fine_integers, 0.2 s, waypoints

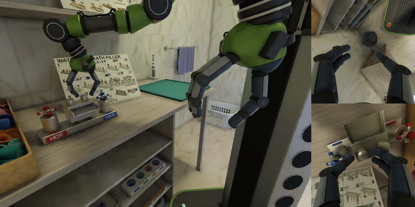R 591 -150 141, 14 6 -99, 84 52 15, 40, tips 0 -29 145, 12 28 146, -12 28 147. L 210 221 202, 37 0 -93, -93 0 -37, 60, tips 0 39 145, 12 -38 146, -12 -38 146. Base. Camera 325 449 314, -4 -93 -36, -100 5 -2
59112,-15023,14082,14868,26554,1823,3963,0,-2914,14499,1151,2758,14631,-1152,2760,14674,20974,22060,20175,-20091,20157,-3952,5965,0,3893,14519,1151,-3782,14649,-1152,-3782,14649,0,0,0

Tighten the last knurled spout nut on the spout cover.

59139,-15008,14171,6094,30672,799,3934,0,-2961,14495,1151,2774,14629,-1151,2855,14671,21012,22079,20168,-20083,20152,-3958,6050,0,3928,14513,1151,-3862,14652,-1152,-3862,14652,4,3,-1
